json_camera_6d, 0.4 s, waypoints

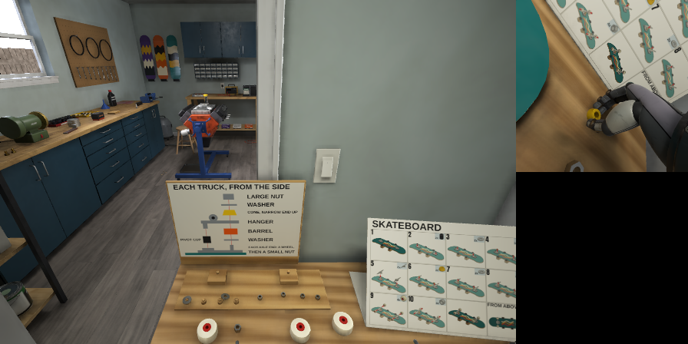R 603 472 547, 0 90 43, -1 -43 90, 18, tips 13 21 105, 20 52 105, 5 51 106, -8 34 55. Base. Head 0 25. Camera 674, 0 -90 -43
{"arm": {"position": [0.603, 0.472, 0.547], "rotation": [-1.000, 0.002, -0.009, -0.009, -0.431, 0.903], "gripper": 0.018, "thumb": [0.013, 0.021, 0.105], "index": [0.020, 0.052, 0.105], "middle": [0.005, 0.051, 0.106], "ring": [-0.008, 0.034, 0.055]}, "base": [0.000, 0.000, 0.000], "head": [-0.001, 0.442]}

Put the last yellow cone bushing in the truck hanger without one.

{"arm": {"position": [0.602, 0.465, 0.544], "rotation": [-1.000, 0.002, -0.010, -0.009, -0.430, 0.903], "gripper": 0.000, "thumb": [0.014, 0.036, 0.101], "index": [0.019, 0.044, 0.103], "middle": [0.005, 0.047, 0.103], "ring": [-0.008, 0.034, 0.052]}, "base": [0.000, 0.000, 0.000], "head": [-0.001, 0.442]}
